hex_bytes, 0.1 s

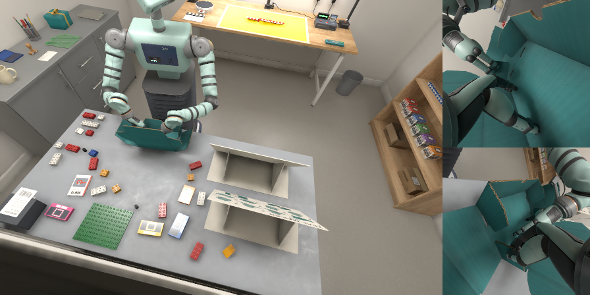R -390 884 674, -20 90 -39, 98 20 -3, 0, tips 14 31 104, 18 41 105, 3 40 104. L -281 926 654, -3 95 -32, 100 2 -3, 81, tips 16 7 104, 17 -82 106, 3 -91 104. Base. Camera 1741, 6 82 57, 100 -7 0

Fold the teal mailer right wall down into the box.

7FB803804800800800FFF7F37FC8018008008008067EB7F082184271C7BC86D7630007FC87F7BF80276F7A78007B27C0800800800
